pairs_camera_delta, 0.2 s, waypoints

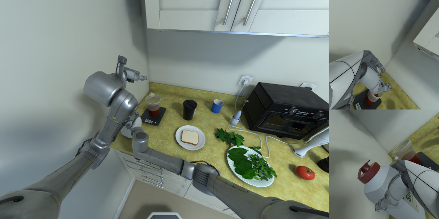R -249 53 699, -87 -14 47, 46 -58 68, 99, tips 10 -2 135, 24 115 132, 4 112 135, -12 112 131. L -112 -159 507, 63 -15 76, 70 53 -48, 23, tips 14 -24 134, 16 -79 136, 7 -47 80, -11 -43 71. Base. Head 0 41. Camera 654, 0 -75 -66

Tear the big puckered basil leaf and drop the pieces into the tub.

R: position x=+0 y=+5 z=+3 rotation rx=-0.1 ry=-0.1 rz=-0.2 grip=-15 thumb thumb_x=+5 thumb_y=+37 thumb_z=+1 index index_x=-1 index_y=-20 index_z=+4 middle middle_x=+1 middle_y=-11 middle_z=+1 ring ring_x=+0 ring_y=-6 ring_z=+1 | L: position x=+0 y=+0 z=+0 thumb thumb_x=+0 thumb_y=+0 thumb_z=+0 index index_x=+0 index_y=+0 index_z=+0 middle middle_x=+0 middle_y=+0 middle_z=-1 ring ring_x=+0 ring_y=+0 ring_z=-1 | base forward=+0 left=+1 turn_left=+0.0
